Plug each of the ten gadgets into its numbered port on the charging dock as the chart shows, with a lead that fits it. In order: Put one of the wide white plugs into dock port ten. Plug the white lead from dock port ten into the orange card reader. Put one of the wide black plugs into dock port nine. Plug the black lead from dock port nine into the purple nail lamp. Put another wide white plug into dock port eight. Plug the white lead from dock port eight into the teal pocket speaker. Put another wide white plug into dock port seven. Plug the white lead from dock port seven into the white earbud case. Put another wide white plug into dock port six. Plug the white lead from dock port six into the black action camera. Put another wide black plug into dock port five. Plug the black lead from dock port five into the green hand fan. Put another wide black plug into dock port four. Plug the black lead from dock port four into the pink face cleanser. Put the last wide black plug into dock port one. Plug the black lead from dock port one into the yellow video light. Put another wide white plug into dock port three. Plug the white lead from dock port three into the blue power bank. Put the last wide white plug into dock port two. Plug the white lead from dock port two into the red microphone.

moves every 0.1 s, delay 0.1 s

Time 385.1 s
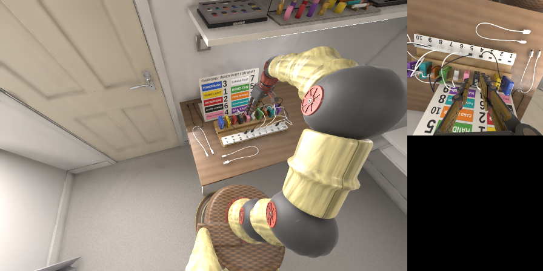C559 R570649383497600506416501446027e555538285

R471495481497467499500
R468497483498468499500
R466498485498468499500
R464499487499469499500
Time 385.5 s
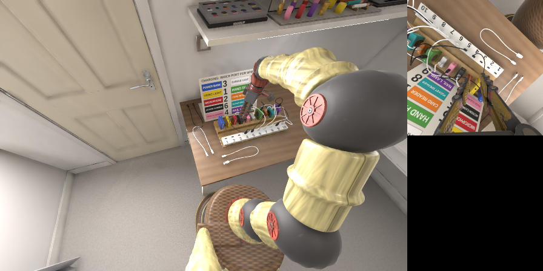C559 R557648375497600503450501414027e551536279

R462500489499470499500
R461502491499470499500
R459503494499470500500
R458503497500471500500
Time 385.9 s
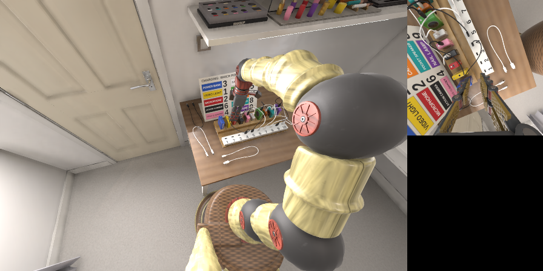C559 R541649372500600500493500400027e547535276

R457504499500472500500
R456505502500472500500
R456506506500473501500
R456506510500473501500
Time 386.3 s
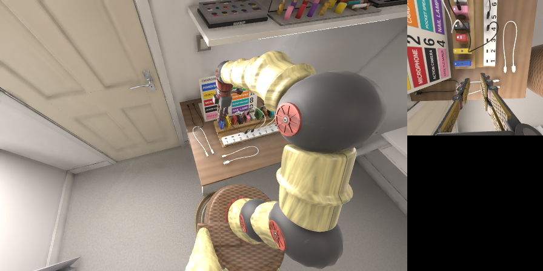C559 R522651372501600500534500406027e542536279

R456507513500473501500
R457507516500474501500
R458508520500475501500
R460510523500475502500
